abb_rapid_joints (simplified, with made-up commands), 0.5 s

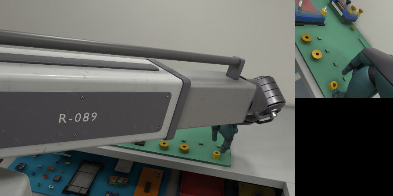R joints 59 76 159 37 -67 -81, 475 -498 58, 0 0 -100, 98 17 0, 19, tips 15 21 122, 15 74 123, 6 36 87, -8 31 78, -18 32 70. Torso joints 710. Base. Camera -166 -246 536, 88 -7 -47, -5 -100 5
MoveAbsJ [59.0,76.3,158.8,37.5,-66.6,-81.3], v10, fine, tool0;
g_MoveTo 19.0;
Set_thumb [15.3,21.0,122.2];
Set_index [14.9,73.7,123.2];
Set_middle [5.8,36.3,86.6];
Set_ring [-8.4,31.1,78.0];
Set_little [-18.3,32.3,70.1];
Set_torso [710.2];
Set_base [0.0,0.0,0.0];

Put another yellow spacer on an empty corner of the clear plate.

MoveAbsJ [59.0,73.8,166.6,38.2,-64.7,-83.0], v80, fine, tool0;
g_MoveTo 7.9;
Set_thumb [15.4,28.1,122.2];
Set_index [15.9,63.7,122.2];
Set_middle [6.2,36.2,86.2];
Set_ring [-8.4,31.1,77.6];
Set_little [-18.1,32.5,70.3];
